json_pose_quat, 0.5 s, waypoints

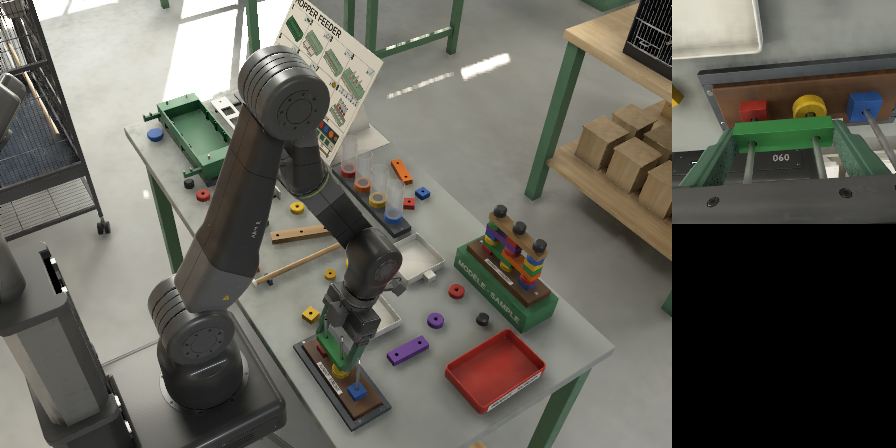R 297 -80 64, -35 -1 -94, 3 -100 0, 85. Base. Camera -89 -707 1143, 37 60 -71, 86 -51 1
{"arm": {"position": [0.297, -0.080, 0.064], "rotation": [0.003, 0.984, 0.014, -0.179], "gripper": 0.085}, "base": [0.000, 0.000, 0.000]}

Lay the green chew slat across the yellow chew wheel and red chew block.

{"arm": {"position": [0.297, -0.080, 0.050], "rotation": [0.002, 0.984, 0.010, -0.176], "gripper": 0.095}, "base": [0.000, 0.000, -0.001]}
